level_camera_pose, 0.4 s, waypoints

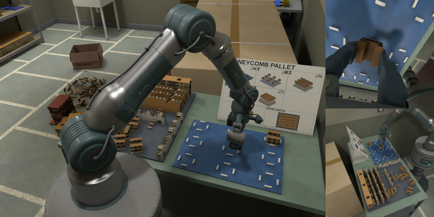R 261 792 826, -1 100 1, -35 0 -94, 54. Base. Camera 872, -3 58 81, 100 5 0
R565698456499600501465500406054 B500500500

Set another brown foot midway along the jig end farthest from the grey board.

R588701449500600500464500407048
